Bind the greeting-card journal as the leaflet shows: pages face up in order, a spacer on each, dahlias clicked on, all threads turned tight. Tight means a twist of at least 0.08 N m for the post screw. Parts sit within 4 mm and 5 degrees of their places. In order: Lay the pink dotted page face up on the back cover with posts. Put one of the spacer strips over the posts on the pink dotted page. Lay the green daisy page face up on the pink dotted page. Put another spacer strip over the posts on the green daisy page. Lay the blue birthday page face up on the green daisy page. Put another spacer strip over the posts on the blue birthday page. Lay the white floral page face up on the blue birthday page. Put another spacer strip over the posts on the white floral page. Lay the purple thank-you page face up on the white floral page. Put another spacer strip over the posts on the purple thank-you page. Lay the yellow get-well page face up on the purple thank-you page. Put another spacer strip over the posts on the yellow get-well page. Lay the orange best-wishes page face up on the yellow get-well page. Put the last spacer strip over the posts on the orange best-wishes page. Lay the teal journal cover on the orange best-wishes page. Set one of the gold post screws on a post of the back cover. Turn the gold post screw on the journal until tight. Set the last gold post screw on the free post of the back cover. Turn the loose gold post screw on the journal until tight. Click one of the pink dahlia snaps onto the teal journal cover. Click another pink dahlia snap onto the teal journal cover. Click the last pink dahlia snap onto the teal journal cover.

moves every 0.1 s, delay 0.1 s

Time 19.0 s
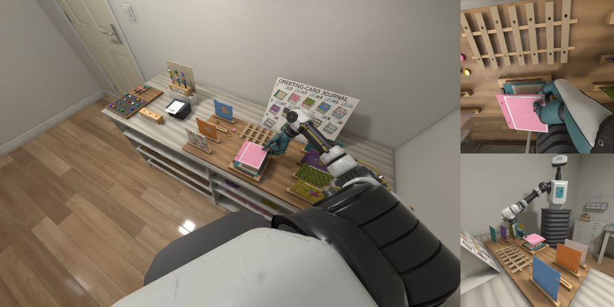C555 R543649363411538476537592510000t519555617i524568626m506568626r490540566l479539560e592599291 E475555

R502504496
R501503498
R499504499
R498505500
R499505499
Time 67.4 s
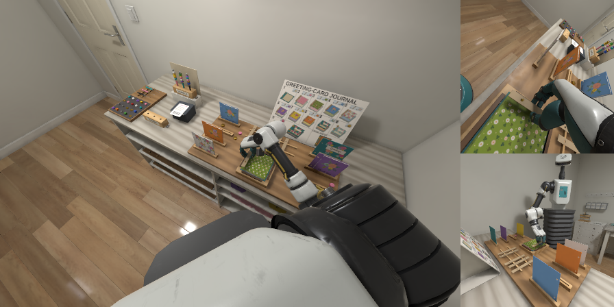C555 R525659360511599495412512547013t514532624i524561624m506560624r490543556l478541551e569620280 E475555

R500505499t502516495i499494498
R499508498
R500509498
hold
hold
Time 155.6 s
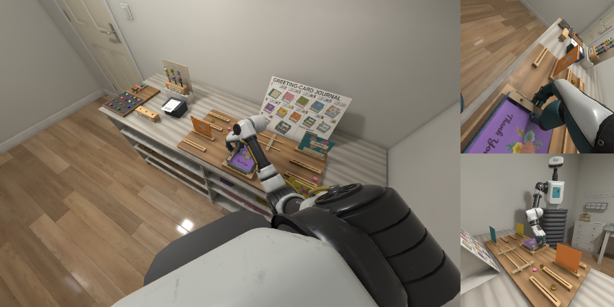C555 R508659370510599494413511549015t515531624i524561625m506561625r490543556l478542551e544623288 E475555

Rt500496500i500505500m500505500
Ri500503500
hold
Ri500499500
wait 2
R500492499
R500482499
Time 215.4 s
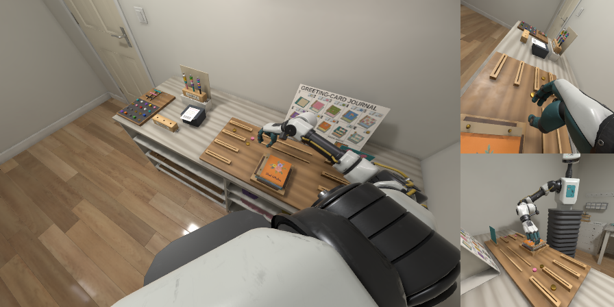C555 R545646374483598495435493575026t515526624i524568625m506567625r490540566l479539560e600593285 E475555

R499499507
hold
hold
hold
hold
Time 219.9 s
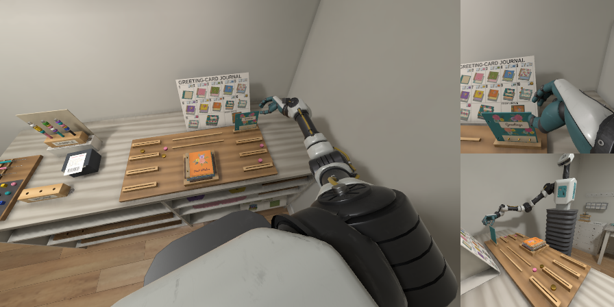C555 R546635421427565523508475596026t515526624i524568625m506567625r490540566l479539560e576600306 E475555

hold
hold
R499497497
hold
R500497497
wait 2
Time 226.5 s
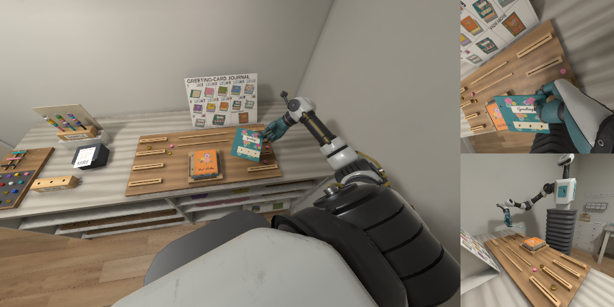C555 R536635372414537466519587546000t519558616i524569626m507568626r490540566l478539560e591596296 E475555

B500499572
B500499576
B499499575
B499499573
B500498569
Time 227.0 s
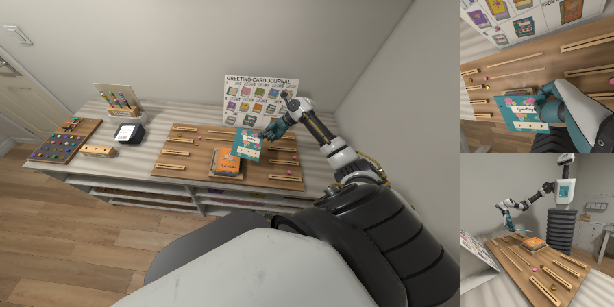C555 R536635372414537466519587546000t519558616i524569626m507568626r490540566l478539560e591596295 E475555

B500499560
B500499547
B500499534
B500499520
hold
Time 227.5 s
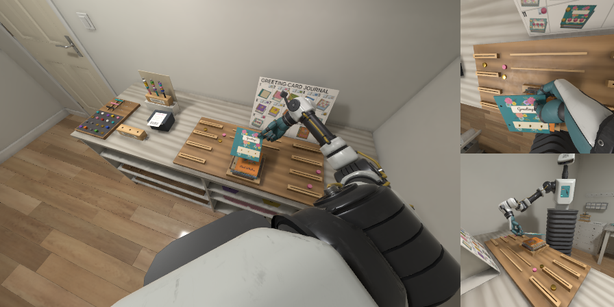C555 R536635372414537466519587546000t519558616i524569626m507568626r490540566l478539560e591596296 E475555

hold
hold
hold
hold
R501502494495502498500
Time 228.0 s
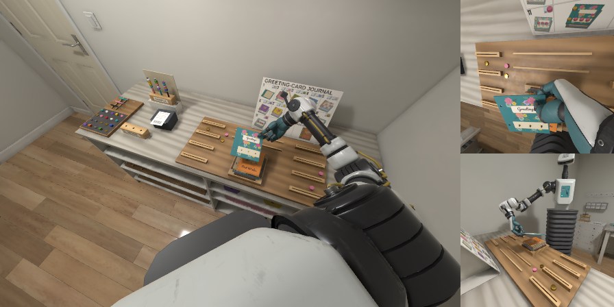C555 R536635372414537466519587546000t519558616i524569626m507568626r490540566l478539560e591596296 E475555

R504505487490503495500
R506509479484505492500
R507512476481505491500
R506517477482505491500
R505520482486504493500
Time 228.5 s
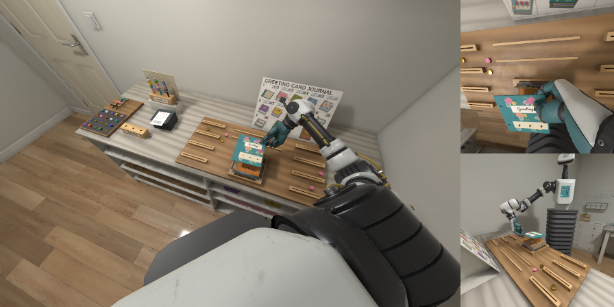C555 R539640364415538463530592525000t519558616i524569626m507568626r490540566l478539560e591597295 E475555

R502522490
R500522495497501498500
R499514499
hold
hold
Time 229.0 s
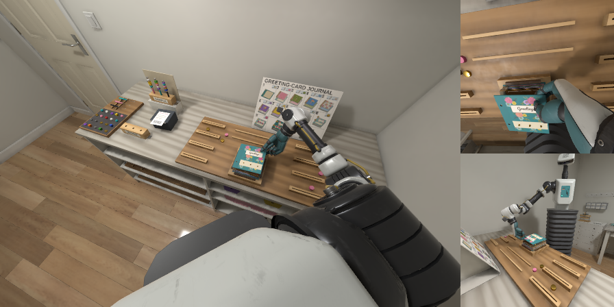C555 R540649361416539462535592516000t519558616i524569626m507568626r490540566l478539560e587602293 E475555

hold
hold
R499499499
R499499500
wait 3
R500500499499501501500
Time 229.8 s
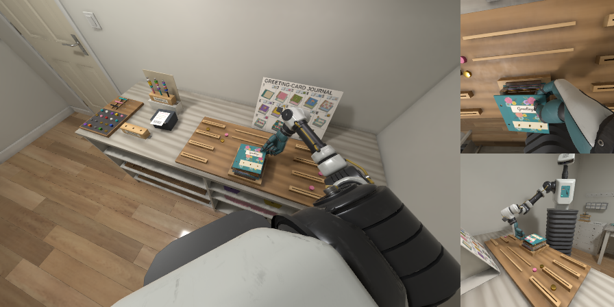C555 R540649361416539462536592516000t519558616i524569626m507568626r490540566l478539560e586602294 E475555

R501501498
R500501499499501500500
R499499499499501497500
R497498500498501494500
R497497500497500493500
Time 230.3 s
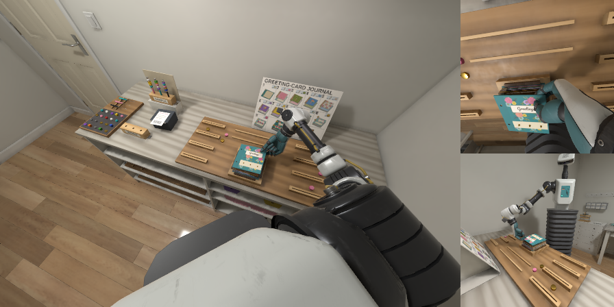C555 R540650361416539463537592514000t519558616i524569626m507568626r490540566l478539560e586603294 E475555

R496498500497500493500
R496498500497500493500
R497498500
hold
hold
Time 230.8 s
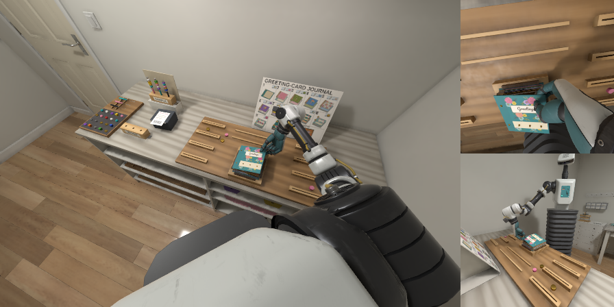C555 R539650361420546461546588510000t519558616i524569626m507568626r490540566l478539560e580605296 E475555

hold
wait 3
Rt497484507i500499500m500499500
Rt498484506i500499500m500499500
Rt498482507i500501500m500500499
Rt499487503i500501500m500501500
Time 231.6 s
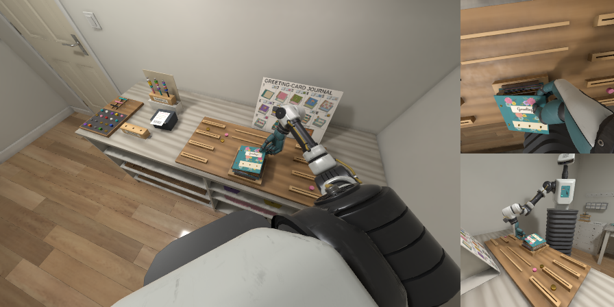C555 R539650361420546461546588510005t517548621i524568626m507568626r490540566l478539560e580605296 E475555

Rt498489502
Rt498491500
hold
Rt499498500
hold
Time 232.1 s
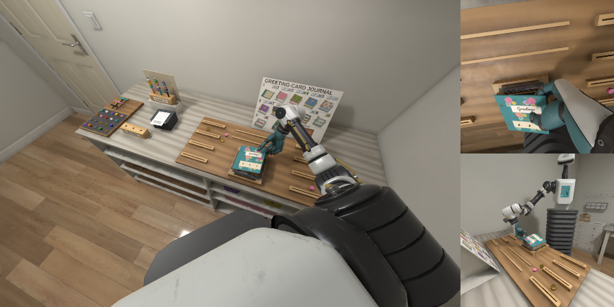C555 R539650361420546461546588510023t515531624i524570626m507569626r490540566l478539560e580605296 E475555

hold
R506499491
R513499483
R518500477
R518499478
R517494479
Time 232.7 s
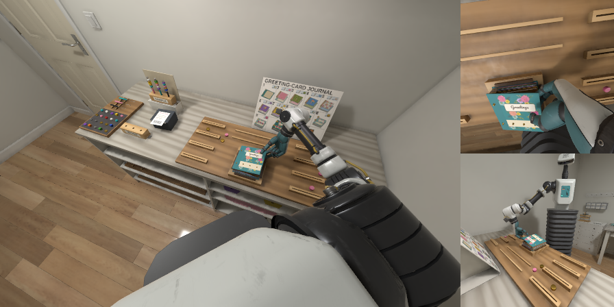C555 R543650357420546461546588510023t515531624i524570626m507569626r490540566l478539560e588602292 E475555

R515487482
R510477486
R506472491t500499500
R503478495
R501489498
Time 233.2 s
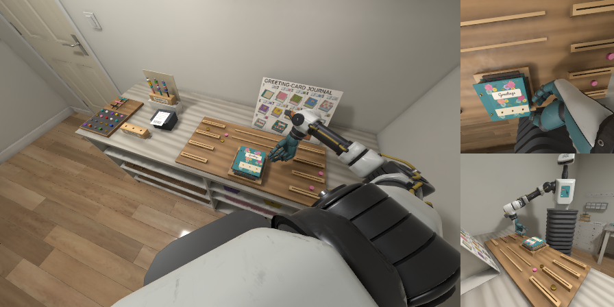C555 R549644349420546461546588510024t515531624i524570626m507569626r490540566l478539560e604585288 E475555

Rt500499500
hold
hold
Rt500498500i500501500m500499500
Rt500490502i499510502m499491494
Rt500476502i496523501m498480478
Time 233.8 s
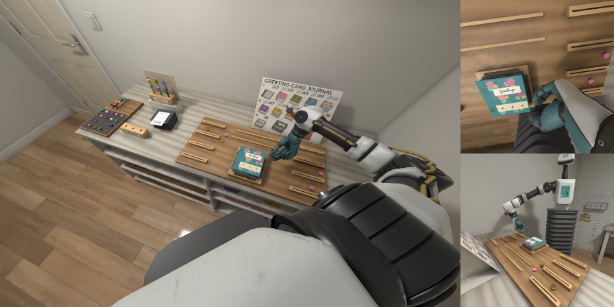C555 R549641349420546461546588510025t514529624i524570626m507569626r490540566l478539560e606581289 E475555

Rt501469500i493529498m499479462
Rt501470497i494522497m501488460
Ri495514496m501495472
Rt500490498i497506498m501498490
Rm500499495
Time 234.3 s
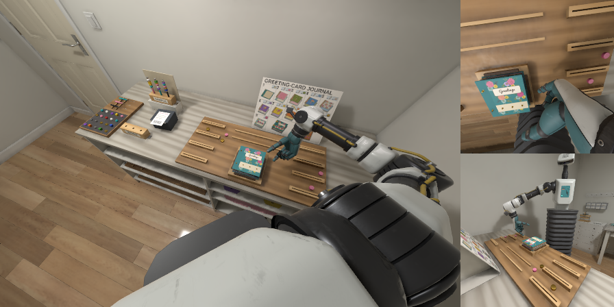C555 R549641349420546461546588510068t515492624i517604625m506545579r490540566l478539560e606581289 E475555

hold
hold
R493500507507494501500t500505501i500495501
R487501516515487502500t500511501i500488501
R479503525524479503500t500514501i500488501
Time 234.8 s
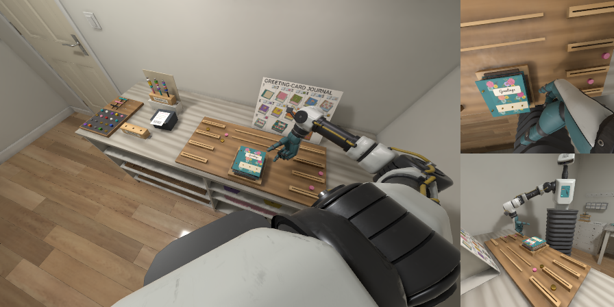C555 R549641349421546461545588513069t515489623i515602625m506544574r490540566l478539560e605582289 E475555

R475504531529474503500t500512497i500493498
R471504535533470503500t500511492i500492490
R468504538535468501500t500513483i500489483
R465504539536467499500t501510485i501490484
R464505540536466497500t501511490i501491491
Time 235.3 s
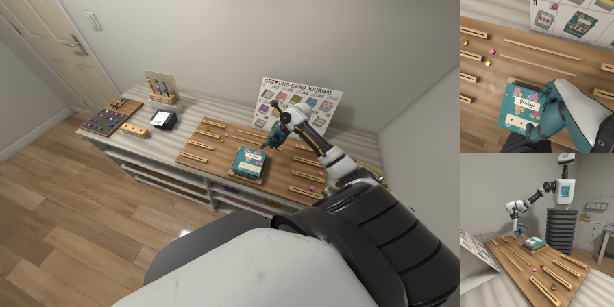C555 R539644364437563455524571566037t516511616i515582616m506544574r490540566l478539560e589601291 E475555

R463505539535466495500t500502499i500501500
R464505538534467493500t500506498i500495498m500500498r500500499l501500499
R465504534532469492500t500503499i500495499m500499500r499500500l501500500
R470503529528474492500i501497499
R481501518518484494500t500502500i500498500m500500501r500500501
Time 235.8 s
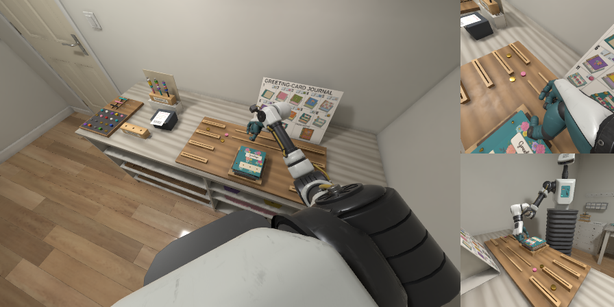C555 R524648383465589470481525595022t516521606i517573607m506544573r490540565l479539559e564614297 E475555

R492500507509493497500t500501500i500497499m500500499r501500500
Ri500499500m500501500
Rt500501499i500496499r500500499
Rt501500500i500501501m500500501r499500500
R499498499
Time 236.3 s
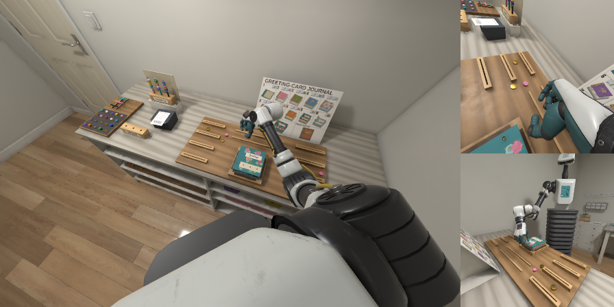C555 R520649388474595481468511594018t516523606i517570607m506544574r491540566l479539559e558615298 E475555

B501501500
B506506500
B515514500
B526524500
B535533499
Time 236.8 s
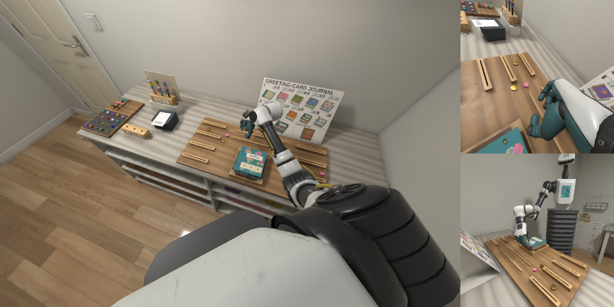C555 R519649389474595481468510594019t517523606i517571608m506543575r490540566l479539560e555615299 E475555

B541539499
B543541499
B541538499
B536533499
B527525499
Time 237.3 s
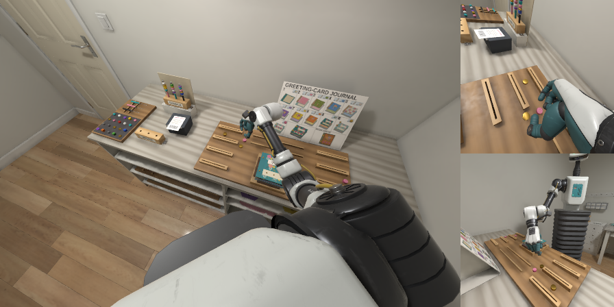C555 R520649388474595481469511594019t517523606i517571608m506543575r490540566l479539560e559615297 E475555

B517516500
hold
hold
hold
hold
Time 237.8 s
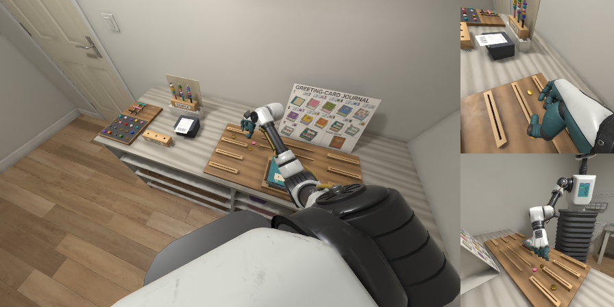C555 R521649388474595481468510594019t517523606i517571608m506543575r490540566l479539560e560615297 E475555

hold
hold
hold
hold
hold
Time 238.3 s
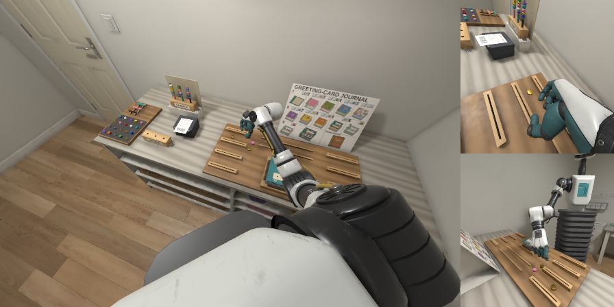C555 R520649388474595481469511594019t517523606i517571608m506543575r490540566l479539560e558615298 E475555

hold
hold
R492503507504495497500
R484510517507489494500
R474517528512482491500
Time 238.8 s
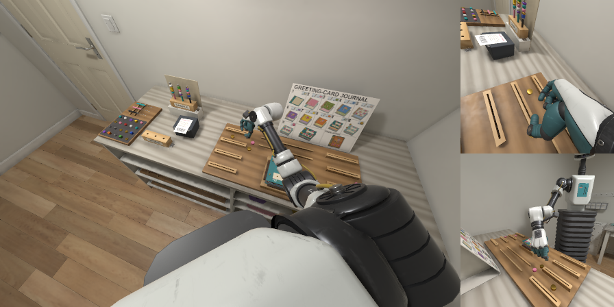C555 R519650389475595482467510594019t517523606i517571608m506543575r490540566l479539560e556615298 E475555

R469521533514478488500
R469526532515479487500
R473528527513482488500
R484529515509488492500
R493525505
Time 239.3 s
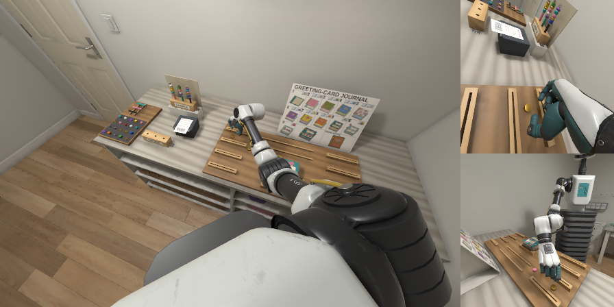C555 R508661404496600496440501580019t517523606i517571608m506543575r490540566l479539560e536610309 E475555

R500517499
hold
hold
R499498499
hold
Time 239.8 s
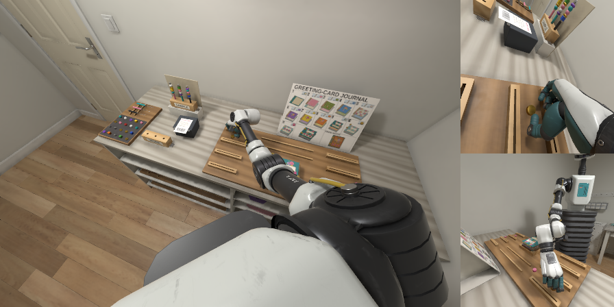C555 R507669406500600500436500577019t517523606i517571608m506543575r490540566l479539560e533609310 E475555

hold
R500505499
R501512499501500499500
R500516499
R500513499
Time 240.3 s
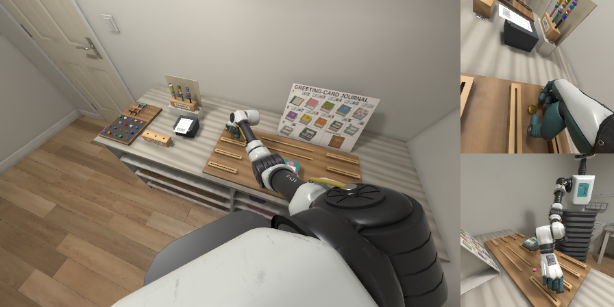C555 R507671406500600500436500577019t517523606i517571608m506543575r490540566l479539560e532608311 E475555

R500508499
hold
hold
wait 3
Rt500505500i500495500
hold
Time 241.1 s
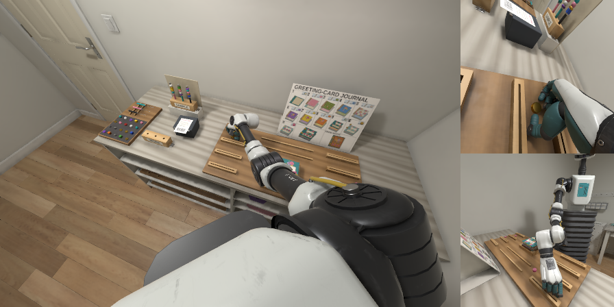C555 R507675406500600500436500577019t517523606i517571608m506543575r490540566l479539560e531607312 E475555

Ri501495500
Ri501495500
Rt500501500i501495500
Rt500502500i500495500
Rt500500499i500498499
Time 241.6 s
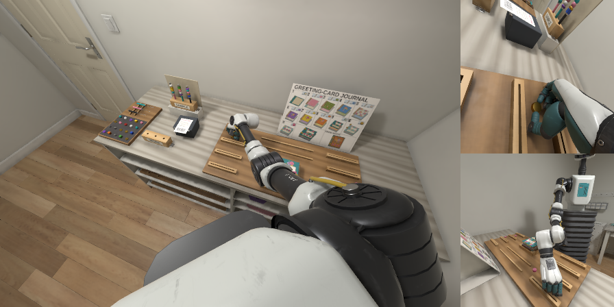C555 R507675406500600500436500577010t517528606i518564608m506543574r490540566l479539560e531607312 E475555

R499497498t500503498i500496497m500500498r500500498l500500498
R500488498t501507497i502493495m500500497r500500497
R500478498t501508497i502492496m500500497l501500497
R503469496500497500500t501509497i502490496m500500497r500500497
R508467490499493500500t500506498i501493498m500500497r500500497l501501497
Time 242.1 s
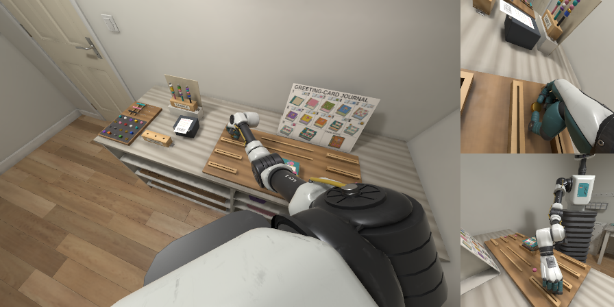C555 R507672406500600500436500577009t518529606i518563607m506543572r490540563l479539557e532608310 E475555

R519467480498483500500t499505498m500500497
R529469468498473499500t500506497m500500497r500501497l500500498
R538471459499464499500t500507496i500492496m500500497l500500498
R542475453499460500500t501508496i501491495m500500497r500501497l500500498
R544478450499458500500i502490495m500500497l500501498
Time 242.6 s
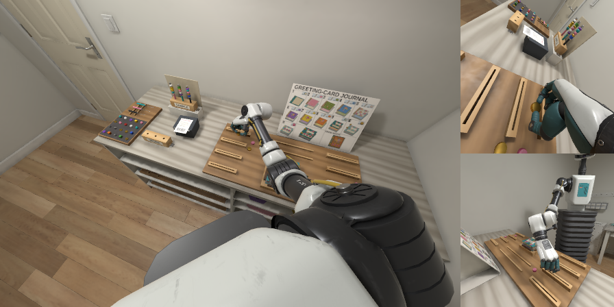C555 R517658395502600499416502554009t517530607i518563608m506543567r490541559l479540554e548612306 E475555

R545481449499458500500i502490495r500501498
R545482448499457500500m500501498l500501499
R545484449499458501500r500501499l500501499
R546486448499457501500
R545491449498458502500
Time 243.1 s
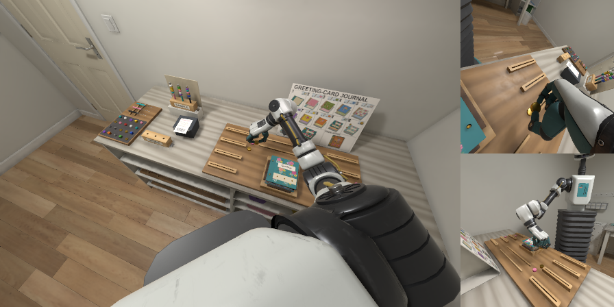C555 R537649372503600501401503488009t518529607i518563608m506544563r490542557l478541551e575606300 E475555

R539500455498463502500
R531509465498470502500
R519518478498481501500
R508521490
R501516497499498500500t499507496i501491496r500501499
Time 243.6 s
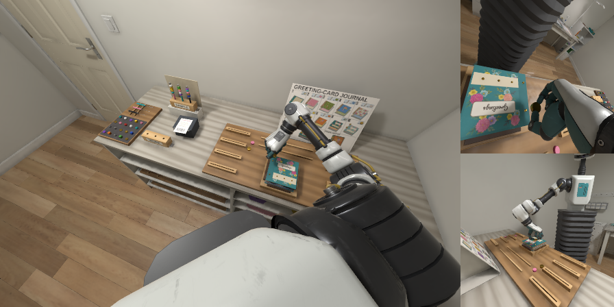C555 R553651353500600501421501438009t518529607i518563608m506544563r490542556l478542551e589599295 E475555

Rt499506496i501492496
R499500499t499503498i501495498m500501499
Rm500501500
Rr499500501
R500500500
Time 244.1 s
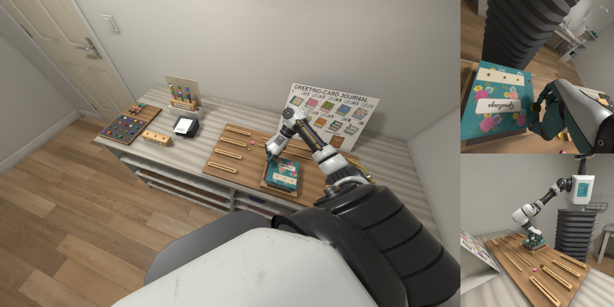C555 R554655352500600500423500437010t518530607i518563609m506545563r490543556l478542551e587602294 E475555

R499502500
R499504500
R499504500
R499503500
R499503499
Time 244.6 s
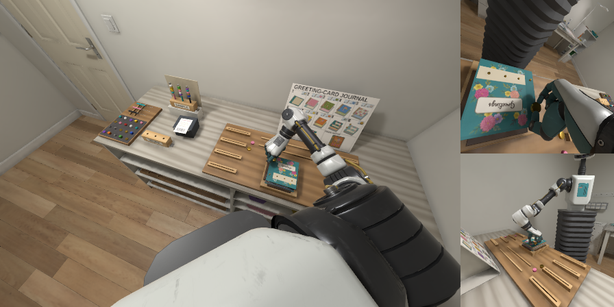C555 R554657353500600500422500437010t517530607i518563609m506546563r489543557l478542551e585603294 E475555

R499503499
R499503499
R499501500500506500500
R500501500500517500500t500504498i501494497
R500501500500531500500t500505497i501493496
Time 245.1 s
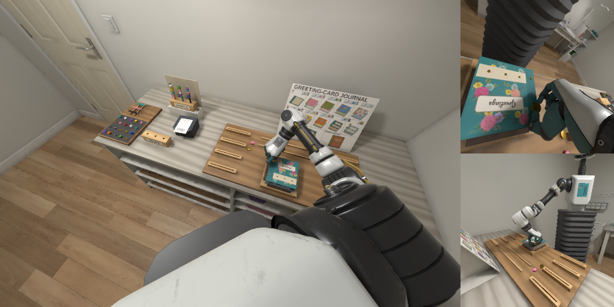C555 R554659353500600500421500438010t517530606i518563609m506546563r489543557l478542551e585603294 E475555

R501501500500542500500t500506497i501492496r500500499
R501501500500549500500t500507497i502490496
R502501500500551500500t500508497i502489496
R502501500500550500500
R502501500500544500500r500501500
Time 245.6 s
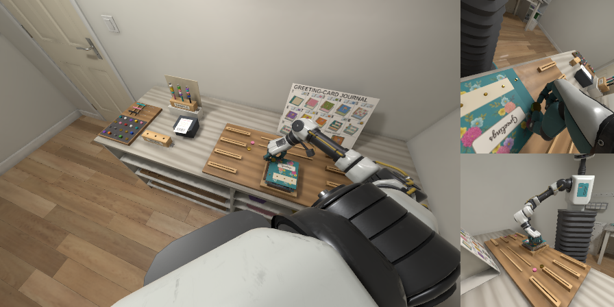C555 R555659353501600500400501498009t517530606i518564608m506546563r490543556l478542551e603589285 E475555

R502501500500537500500
R502501500500532500500
R501501500501530500500
R501501499501530500500
R500501499500530500500
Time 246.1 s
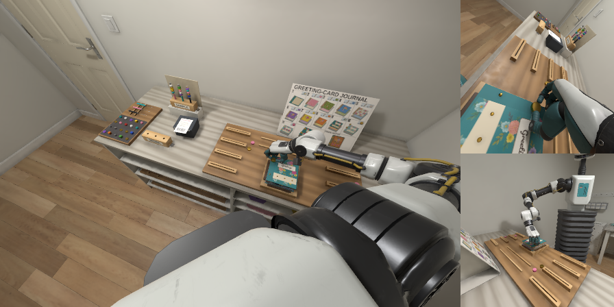C555 R555659354501600500417501556009t517530606i518563608m506546563r490543556l478542551e613574280 E475555

R501501499500531500500
R501501499500532500500
R501501498500539500500
R501502498500549500500
R501501498500557500500
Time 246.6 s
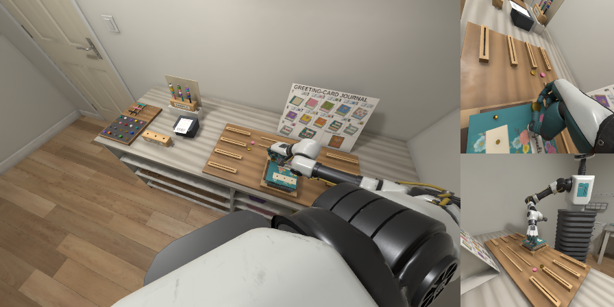C555 R555659353500600500456500590009t517530606i518563608m506546563r490543556l478542551e610586268 E475555

R500501498500559500500
R500502498500559499500
R500502498499559499500
R499502498499561499500
R499502498499561500500
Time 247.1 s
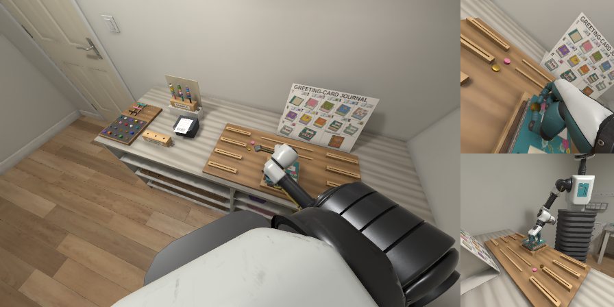C555 R556659353500600501546499589009t518530607i518563609m506546563r490543556l478542551e578620257 E475555

R498502498499561500500
R498502498499560499500
R498501498499547499500
R499501499499526499500
hold
